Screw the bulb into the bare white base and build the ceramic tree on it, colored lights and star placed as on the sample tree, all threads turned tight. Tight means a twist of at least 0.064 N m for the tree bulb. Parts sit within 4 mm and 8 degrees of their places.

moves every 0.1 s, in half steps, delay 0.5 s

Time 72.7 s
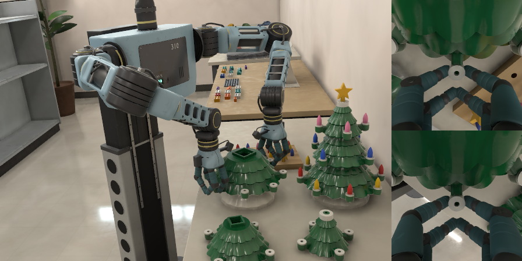C520 R500642515500600500562500422014t519485630i519515630m481505626r481495626e460549461 L554642558500600500438500578014t519515629i519485630m481495626r481504626e570550623

hold
Rt500528484i500460471m500472478r500528478 Lt500471484i500542469
hold
R498516499t500528484i500459470m500471477r500529477
hold
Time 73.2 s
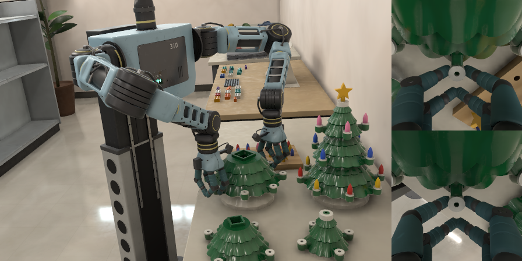C520 R500643514501600500562500422014t519485630i519515630m481505626r481495626e461551461 L554643557500600499438501578014t519515629i519485630m481495626r481504626e570551622

R500514497499498504500 L498514503
R504510491499492504500 L492510507504492498500
R513506483499482504500 L485506516504482498500
R530504467498466503500 L471504528503466500500
R544504456499452502500 L458504538503452500500
R556504453499442502500 L447504543503442500500
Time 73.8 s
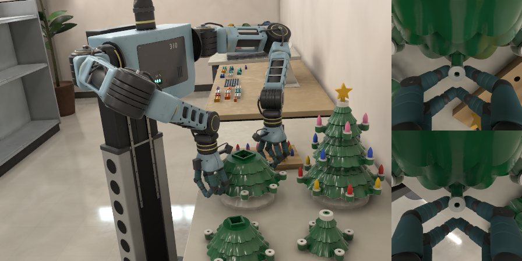C520 R500644515502600501562499422014t518486629i519515629m481505626r481495626e460551461 L554644557500600498437501578013t519515629i519485630m481495626r481504626e570551622

R564504453499438502500 L440504542503438500500e494506518
R567504458499436502500 L434504537502436501500
R571504463499436502500 L433504532500436500500
R570502471500440500500 L433504525500440500500
R564502479500446500500 L438504518502446501500
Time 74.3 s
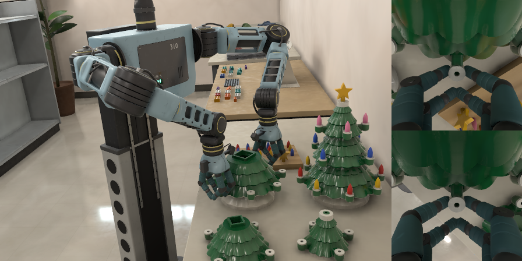C520 R506643508500600501579500438014t519485629i519515629m481505626r481495626e460549461 L549643562501600499421501562014t519515629i519485630m481495626r481504626e569552627

R549502485498456499500 L450504512502456501500
R536502492498468499500 L464502508502470501500
L476504505502482501500
hold
hold
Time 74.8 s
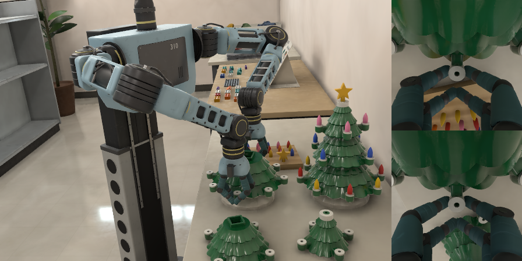C520 R518643502499600501596501472014t518485629i519515629m481505626r481495626e464549463 L538643568501600499404501528014t519515629i519485630m481495626r481504626e568553629

hold
hold
R497502500 L496500502
R497506500 L494504501
R496508499 L494508501
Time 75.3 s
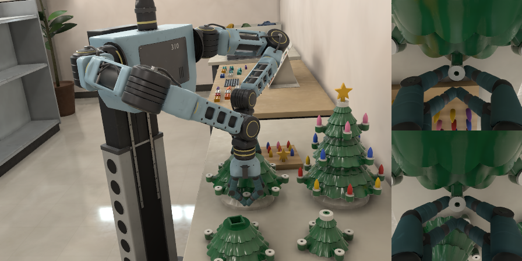C520 R524644500499600500599501489014t519486629i519516630m481505626r481495626e468551466 L532644569500600500401500511014t519515629i519485630m481495626r481504626e568556628

R497508500 L494508501
hold
hold
L497500500
hold
hold
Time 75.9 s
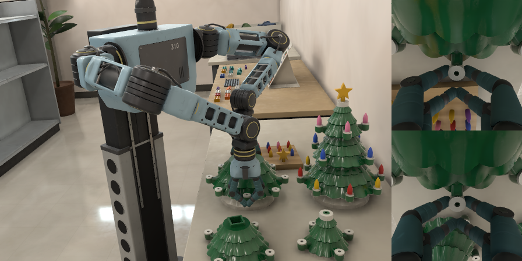C520 R524645500500600500599500489014t519486629i519516630m481505626r481495626e468551466 L532645569500600500401500511014t519515629i519485630m481495626r481504626e568556627

R497502500t500515493i500476488m500484490r500516490 L497504500t500485494i500525488m500517490r500483490
Rt501500500i500499500m500499500r500500501 Lt500499500i500499500m500501500r500501500
Rt500498500i500502500m500502500r500498500 Lt500501500i500498500m500499500r500501500
Rt500497500i500503500m500503500r500497500 L499500502t500501500i500499500
L500494500r500499499
R497500500 L500480500
R497492500 L500458500
R497480500 L506438495500498500500t500499499i500502499
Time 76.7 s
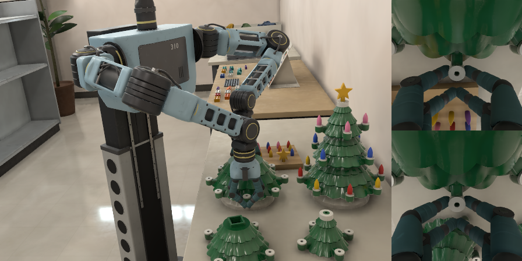C520 R524646500500600500599500489016t519485629i519516630m481505626r481494627e468551466 L532646569501600500401501511015t519516629i519484630m481494627r481505627e568557627

R496458499t500501500m500502500r500498500 L531434483
R489438494500502500500t500499501m500508503r500492503e487456485 L561438466500496500500t500499500i500501500m500496501r500505501
R469426479500512500500i500501501m500510504r500490504 L588446454500494500500t500500501i500499500m500492502r500508502e503466500
R444420457500524500500t500498502m500509504r500491504 L607452446500492500500t500501502i500498501m500491503r500509503
R419424441502536501500t500498501i500501501m500506502r500494502 L618454447501492498500t500502501m500492503r500508503
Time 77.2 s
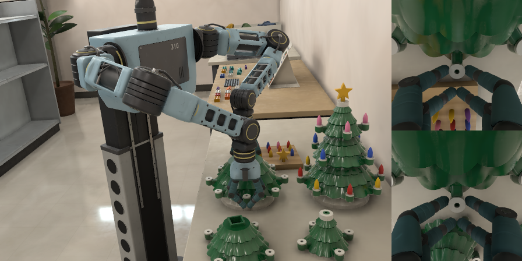C520 R524646500500600500599500489022t519482629i519519630m481508627r481492627e468552466 L532643569500600500401500511019t519518630i519482630m481493627r481507627e568556628

R402432430502542501500m500504501r500496501 L625456452501492498500t500502501
R393438426502546501500i500501500 L627456466501490498500m500497501
R390442423499548502500 L631458484498490499500m500498501r500502501
R387448424499550502500 L628470510498488499500
R387452424500552503500m500501500r500499500 L625488538498488499500
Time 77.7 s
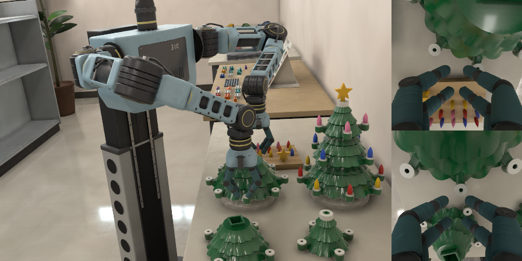C520 R521635498500600500599500484024t519481630i519520631m481517630r481483630e463543462 L544632563500600500400500508018t519517630i519483630m481487629r481513629e567550631

R387454424500552503500 L612506568500490497500
R387456424500552503500 L599518591500490497500
R386460423500552503500e345526515 L585526610501490498500
R386462423500552503500 L572528620501490498500
R384468421500554503500 L562530626501492498500
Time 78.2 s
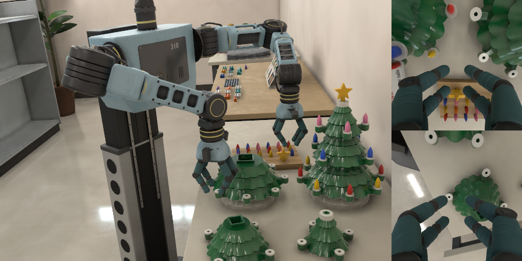C520 R501622483501600500589499455026t519479631i519521631m481520631r481480631e438534452 L570624557499600500400499502021t519519631i519482631m481482631r481518631e568546630

R384470421499554502500 L554528624501492498500
R386476423499554502500 L541526607501494498500
R389484425499552504500 L530524586
R405498437499544504500 L517516553501496498500
R425508450499534504500 L509508527501498498500
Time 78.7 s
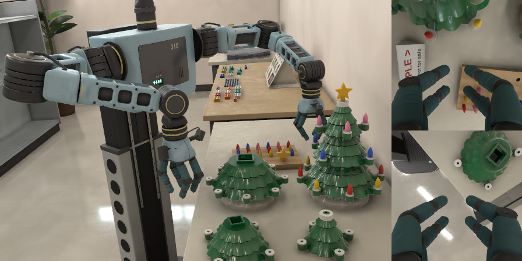C520 R479613467501600500568500427026t519479631i519521631m481521631r481479631e407537452 L589627574499600500400499494021t519519631i519482631m481481631r481519631e562547641

R453512469 L503502510
R474508485499512502500
hold
hold
R497500500
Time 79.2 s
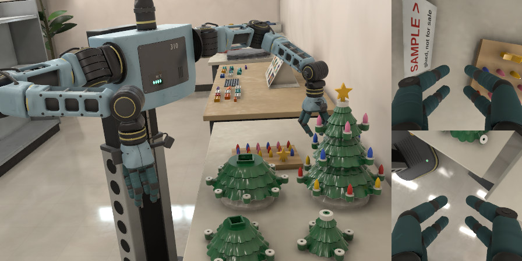C520 R457609451501600500537500407026t519479631i519521631m481521631r481479631e381547465 L598632594500600500400500490021t519519631i519482631m481481631r481519631e555548651

hold
hold
hold
hold
R500498500
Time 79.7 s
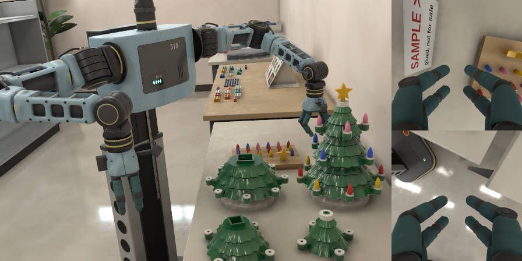C520 R452610448500600500530500405026t519479631i519521631m481521631r481479631e379548467 L598633595500600500400500490021t519519631i519482631m481481631r481519631e555548651

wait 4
B499498504
B497492515
B494482531
B491474546
B489467557
B488462565
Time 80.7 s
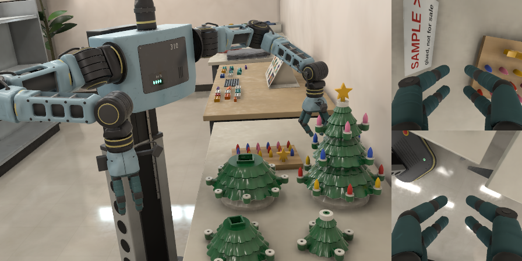C520 R453610448500600500530500405026t519479631i519521631m481521631r481479631e379548467 L598633595500600500400500490021t519519631i519482631m481481631r481519631e555548651

B488460569
B489461568
B489464563
B490470554
B492477541
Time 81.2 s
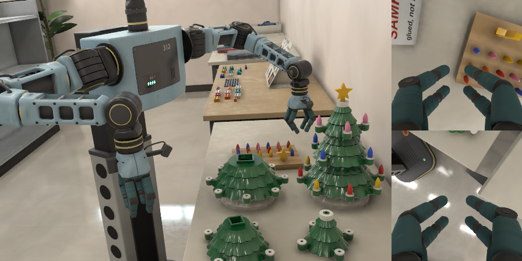C520 R459610444500600500542500409026t519479631i519521631m481521631r481479631e383548453 L585633609500600500403500477021t519519631i519482631m481481631r481519631e534548658

B495485525
B498494510
L502502504
hold
hold
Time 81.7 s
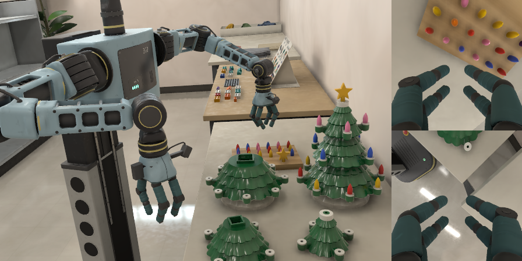C520 R474611437500600500564500423026t519479631i519521631m481521631r481479631e400548426 L553632628500600500412501453021t519519631i519482631m481481631r481519631e490548664

hold
hold
hold
hold
hold
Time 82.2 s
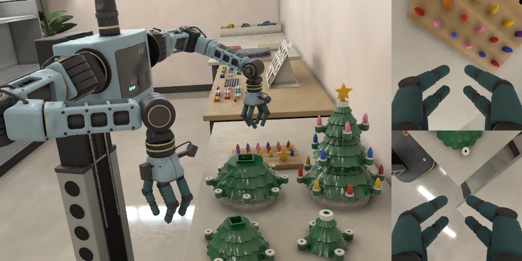C520 R476610437500600500566500425026t519479631i519521631m481521631r481479631e401548424 L550633631500600500413500451021t519519631i519482631m481481631r481519631e487548664

hold
hold
L519496492
L545498481
L576508470
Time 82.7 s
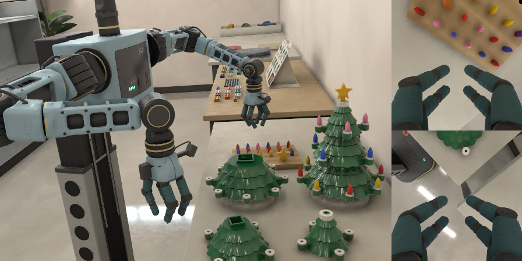C520 R476610437500600500566500425026t519479631i519521631m481521631r481479631e401548424 L549633630500600500413500451021t519519631i519482631m481481631r481519631e487548664

L596522460
L607536456
L607546456
L589548462500502497500
L565544471
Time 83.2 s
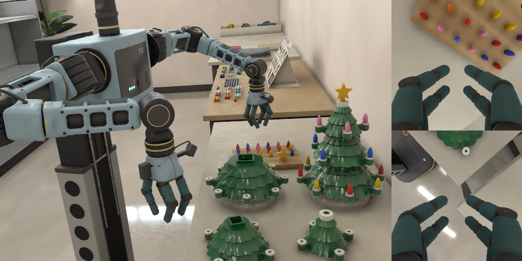C520 R476610437500600500566500425026t519479631i519521631m481521631r481479631e401548424 L553632629500600500413500450021t519519631i519482631m481481631r481519631e490548663

L537530481
L517516491
hold
hold
hold
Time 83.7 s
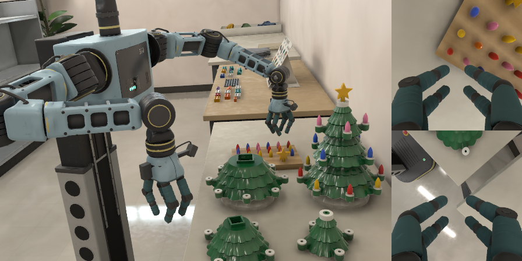C520 R476610437500600500566500425026t519479631i519521631m481521631r481479631e401548424 L573640621499600500413499451021t519519631i519482631m481481631r481519631e508552649

hold
hold
hold
L499498504
hold
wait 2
